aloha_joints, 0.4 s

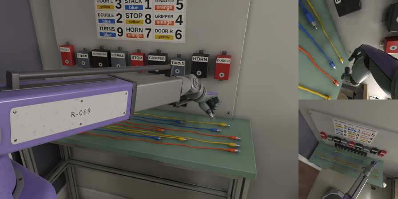R joints 7 78 209 -24 -31 -19, 854 -156 875, 15 -57 -81, 97 26 0, 6, tips 17 30 104, 18 66 105, 6 36 87, -9 32 79, -18 32 70. Torso joints 692. Base. Camera -33 -403 1367, 76 49 -42, 54 -84 -1
[0.123, 1.359, 0.209, -0.416, -0.546, -0.332, 0.07, 0.017, 0.030, 0.104, 0.018, 0.066, 0.105, 0.006, 0.036, 0.087, -0.009, 0.032, 0.079, -0.018, 0.032, 0.070, 0.692, 0.000, 0.000, 0.000]

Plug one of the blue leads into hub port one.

[0.134, 1.302, 0.221, -0.448, -0.483, -0.313, 0.07, 0.018, 0.030, 0.104, 0.018, 0.065, 0.105, 0.006, 0.036, 0.087, -0.009, 0.032, 0.078, -0.017, 0.033, 0.071, 0.692, 0.000, 0.000, 0.000]
